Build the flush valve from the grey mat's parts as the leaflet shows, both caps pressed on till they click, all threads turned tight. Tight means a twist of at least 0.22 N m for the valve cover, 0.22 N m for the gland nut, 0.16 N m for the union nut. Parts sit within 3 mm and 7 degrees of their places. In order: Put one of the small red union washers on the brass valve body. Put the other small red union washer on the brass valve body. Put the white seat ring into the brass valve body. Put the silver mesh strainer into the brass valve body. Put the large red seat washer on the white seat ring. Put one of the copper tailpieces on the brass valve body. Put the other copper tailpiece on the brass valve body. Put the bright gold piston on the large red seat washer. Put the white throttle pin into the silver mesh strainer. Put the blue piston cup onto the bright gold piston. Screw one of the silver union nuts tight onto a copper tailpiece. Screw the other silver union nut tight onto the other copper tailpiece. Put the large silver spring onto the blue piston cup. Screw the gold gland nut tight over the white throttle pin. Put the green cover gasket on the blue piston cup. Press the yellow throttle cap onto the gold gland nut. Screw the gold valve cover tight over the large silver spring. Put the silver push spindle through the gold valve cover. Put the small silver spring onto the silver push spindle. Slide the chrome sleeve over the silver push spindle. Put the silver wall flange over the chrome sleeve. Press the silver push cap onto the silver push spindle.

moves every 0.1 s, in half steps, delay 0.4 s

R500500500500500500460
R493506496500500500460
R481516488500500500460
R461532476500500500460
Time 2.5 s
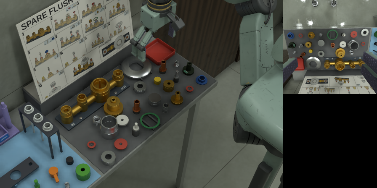C549 R522726494500600500427500432120e595709525

R441550461500500500460
R429564453500498500460e423524510
R422574450500498500460e412532510
R421578451499498502460
R426580451499500502468e417536501
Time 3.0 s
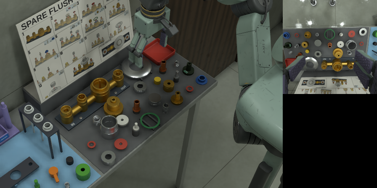C549 R515732489500600500427500432088e589709525

R429582453e413548503
R429588455
R434590458499498502500
R438592460
R442598464
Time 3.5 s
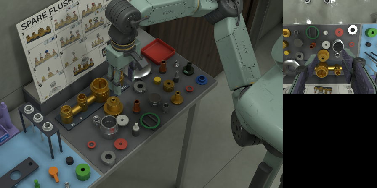C549 R494754476501600500427500431039e567718526

R447604467
R459604475
R470602480501498503500
R479590487
R489566495
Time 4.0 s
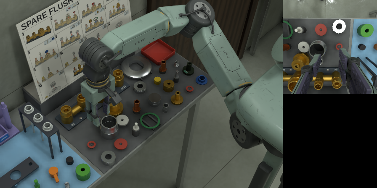C549 R480777467501600500428501431038e550728523

R496536498
R500514500
hold
hold
R500508500
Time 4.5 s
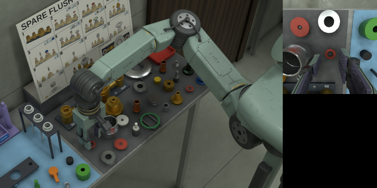C549 R476796464500600500429500430038e544736523

R500518500
R498522499
R497518501500500500486
R500510500
R500504500
R500502500
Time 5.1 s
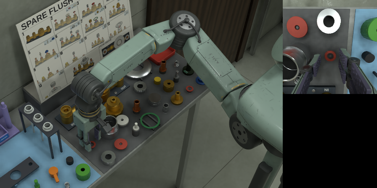C549 R476799464500600500429500430038e544738523

hold
R500502500500500500497
hold
R500498500
R499486502
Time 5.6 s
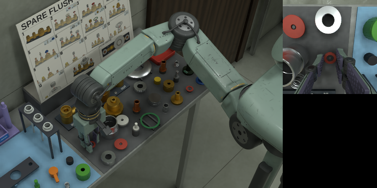C549 R476801464500600500429500430025e544739523

R495466506
R481444524
R465430543
R449430562
R439442572
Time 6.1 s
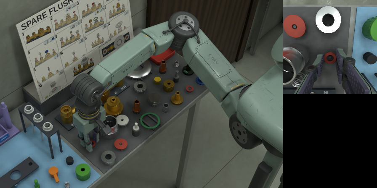C549 R475798464500600500429500430025e544737523

R434460579
R435476575500500500500
R451494558
R467508539
R484512519
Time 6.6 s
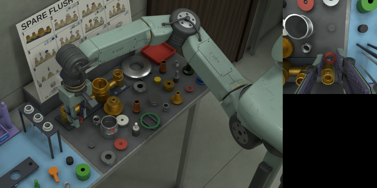C549 R462782480500600500429500430025e542733520

hold
hold
hold
R500510500
R500520500
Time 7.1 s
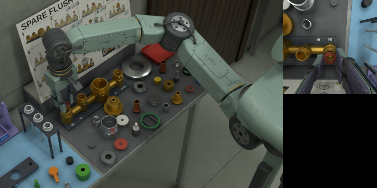C549 R455783489500600500429500430025e539735518

R500524500
R500520500
hold
hold
hold
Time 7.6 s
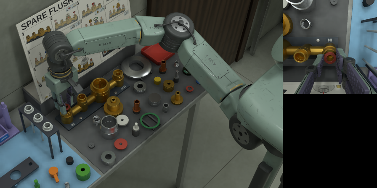C549 R455786489500600500429500430025e539736519

R500500500500500500509
hold
hold
hold
hold
hold
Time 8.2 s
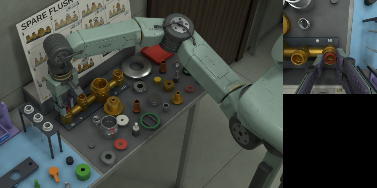C549 R455787489500600500429500430030e539737519

R510486503
R523470507500500500504
R552460517
R580462527
R603470536
R614478540
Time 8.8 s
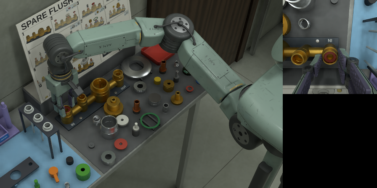C549 R456785489500600500429500430034e541735520

R617488539
R615492538
R618498537
R617502539
R617506539e622508516
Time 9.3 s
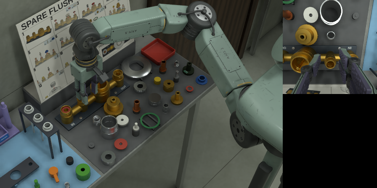C549 R479778497499600500429499430038e565731531

R619508540
R618512537
R617518539
R617522539e635510476
R613526537e632504464
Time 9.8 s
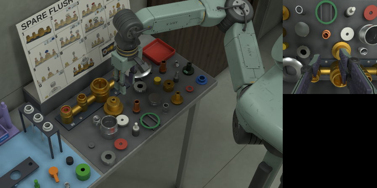C549 R508778507499600500429499430038e596734537

R613534537e628520459
R609542537e617544458
R597554533
R582562528
R554558518
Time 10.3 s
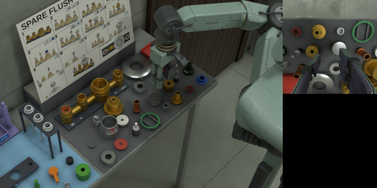C549 R541784517499600500429500430038e629739531

R527548509
R508528502
hold
hold
hold
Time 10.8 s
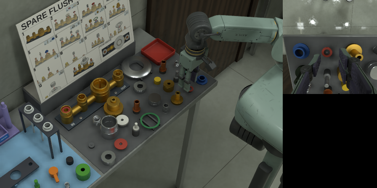C549 R558797523499600500429499430038e648751523

R499506502
R499514502500500500485
R499514502
hold
hold
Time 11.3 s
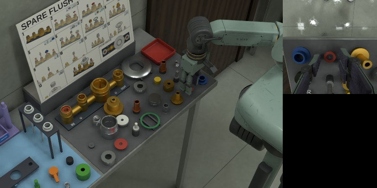C549 R558799523500600500429500430038e648752523

hold
R498482499
R491462500
R462442503
R431434508
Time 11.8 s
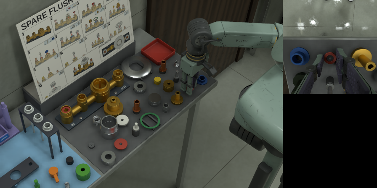C549 R558801523500600500429500430025e648753523

R403440510
R392452510
R381464509
R377474512
R376482511
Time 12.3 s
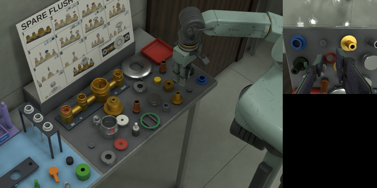C549 R546788525500600500429500430025e635744529

R376488511
R382496512
R389504511
R415512509
R443514507
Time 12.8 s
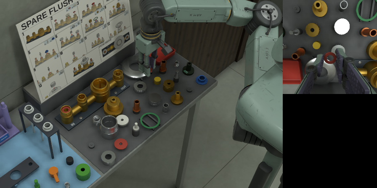C549 R512781527501600499429500430025e603736537

R473510504
hold
hold
R502502501
hold
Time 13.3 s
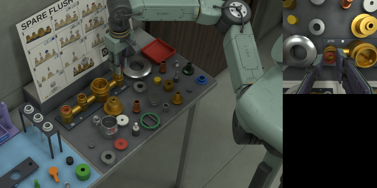C549 R496782529500600500429500430025e584736537

hold
R499510502
R499520502
R499524502
R500520500
R502512501
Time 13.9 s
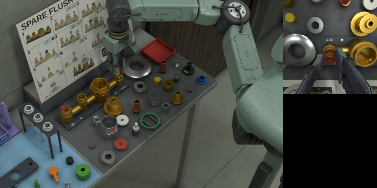C549 R496783529500600500429500430025e585737538

hold
R500500500
hold
R500500500500500500509
R500500500
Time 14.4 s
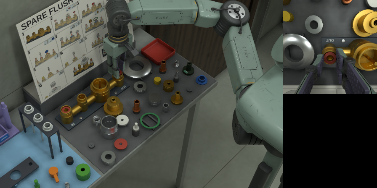C549 R496787529500600500429500430025e585739538

hold
hold
hold
hold
R500488496500514500519
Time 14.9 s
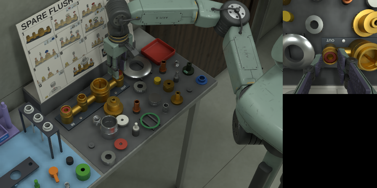C549 R496787529500600500429500430034e585739538

R500478491500532500500
R502474483500558500500e503464490
R504478475500580500500
R505482469500592500500
R503488468500592500500
R501490467500592500500e498486495
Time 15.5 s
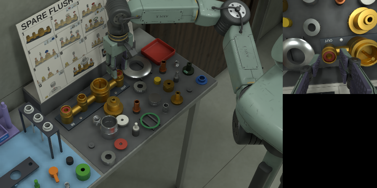C549 R496784527500600500415500447047e585735537

R502492465500592500500e496496498
R503496463498592499500e498498499
R505496464498594499500e496502500
R504498466500594500500e496496498
R502500465500592500500e495506502
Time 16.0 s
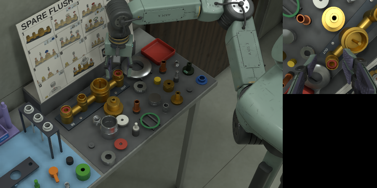C549 R497781518500600501405500532053e585729535

R502500465500592500500e496500500
R503502463500594500500e495504502
R504502466500592500500e496500500
R505504464499592502500e496492496
R502504465499594502500e492500498
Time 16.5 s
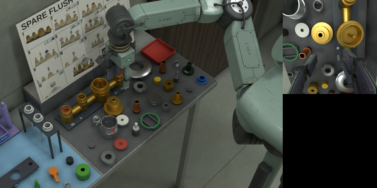C549 R498780509500600500460500592053e584728535

R504504466500592500500e489502499
R502506465498592499500e485514504
R504506466498592499500e492498498
R504508466500594500500e488506501
R504510466500594500500e487500498
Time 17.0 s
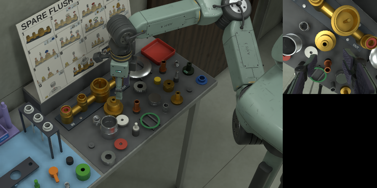C549 R498781500500600501539500592053e582728534

R502512465500594500500e483514503
R503512468500592500500e487506500
R502516470500588500500e489502499
R501516476500578500500e487512503
R503510486500548500500e491518504
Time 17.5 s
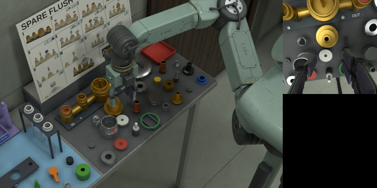C549 R499784491500600500594500535053e579729534

hold
R500500500
hold
hold
hold
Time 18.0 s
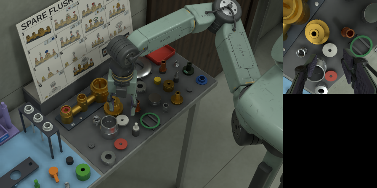C549 R500786487500600501600500490053e576732535

R500514500
R500530500
R500550500
R500560500500502500500
R498552499
R500536500500500500486
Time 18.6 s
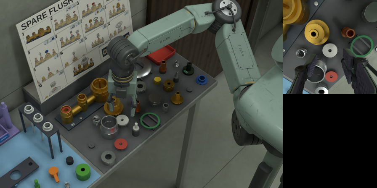C549 R499789487500600500600500491053e576733535

R500518500
hold
hold
hold
hold
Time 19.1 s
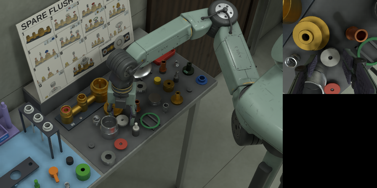C549 R499800487500600500600500490049e575737536

hold
R500482500
R500464500
R500450500
R500444500
R499442502500498500500
R498446504500492500500e500486496
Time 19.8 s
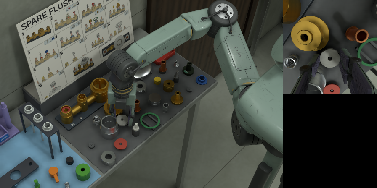C549 R499797487500600500600500490041e575735536

R494460508500460500500e495506502
R489472512500428500500e487526507
R487480516500408500500e485534508
R487482518500406500500e486530506
R487484521500404500500e494502499
